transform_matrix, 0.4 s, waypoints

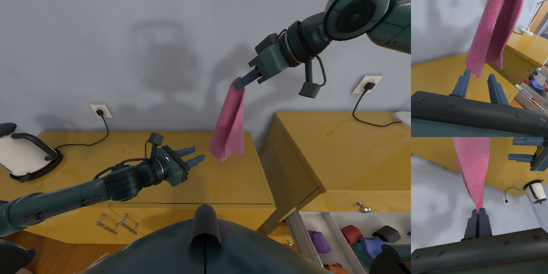R 470 -93 654, 48 53 -70, -74 67 -1, 3. L 397 29 457, 64 -70 -32, -73 -68 0, 36. Base. Head 0 43. Camera 112 0 798, 73 0 -68, 0 -100 0
right matrix: -0.464 -0.742 0.483 0.470 -0.525 0.670 0.525 -0.093 -0.714 -0.010 -0.700 0.654; gripper: 0.003
left matrix: 0.217 -0.735 0.643 0.397 -0.231 -0.679 -0.697 0.029 0.949 0.003 -0.316 0.457; gripper: 0.036
base: 0.000 0.000 0.000
head: -0.001 0.752

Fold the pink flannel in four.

right matrix: -0.468 -0.741 0.482 0.470 -0.523 0.672 0.525 -0.093 -0.713 -0.007 -0.701 0.654; gripper: 0.000
left matrix: 0.362 -0.597 0.716 0.374 -0.275 -0.802 -0.530 -0.023 0.890 -0.005 -0.455 0.471; gripper: 0.035
head: 0.000 0.752
